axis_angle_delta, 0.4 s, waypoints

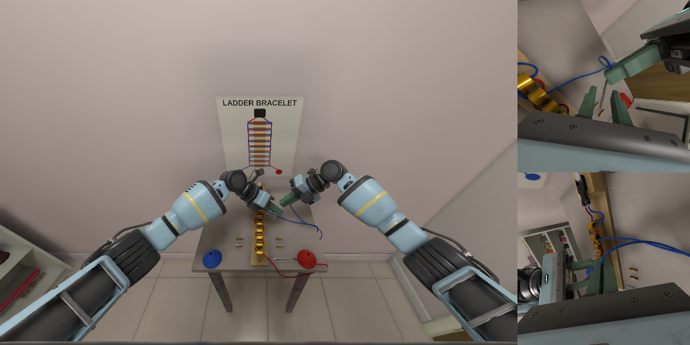R 557 -94 120, 0 70 -71, 0 -71 -70, 3. L 535 -66 104, 0 -71 -71, -71 -50 50, 26. Base. Head 0 40. Camera 137 0 621, 77 0 -64, 0 -100 0

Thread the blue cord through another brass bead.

right position: 0.0 -0.1 -0.2; rotation: 0.09 0.67 -0.73 5.2; gripper: 0.0
left position: 0.2 1.8 0.9; rotation: 0.00 -0.71 -0.70 3.6
